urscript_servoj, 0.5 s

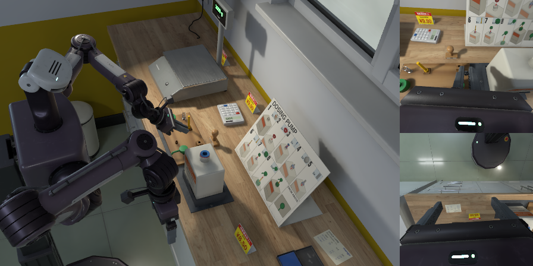R joints 31 143 -1 133 -80 58 122, 267 -355 1288, 0 0 -100, 0 100 0, 110. L joints 95 58 -106 126 -43 -44 -49, 540 143 1091, 76 -14 -64, -18 -98 0, 9. Torso joints 830. Base. Camera 71 -966 2248, 31 64 -70, 91 -41 3
servoj([0.5433, 2.4977, -0.0153, 2.3160, -1.4008, 1.0125, 2.1249]) # right
rq_move(0) # right
servoj([1.6624, 1.0122, -1.8475, 2.2077, -0.7540, -0.7691, -0.8546]) # left
rq_move(233) # left
set_torso([0.830])
set_base([0.000, 0.000, 0.0000])

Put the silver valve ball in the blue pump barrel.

servoj([0.5451, 2.4968, -0.0165, 2.3177, -1.4006, 1.0114, 2.1261]) # right
servoj([1.7555, 0.7176, -1.7174, 2.1174, -0.9592, -0.6297, -0.6899]) # left
rq_move(255) # left
set_base([0.000, 0.000, -0.0002])
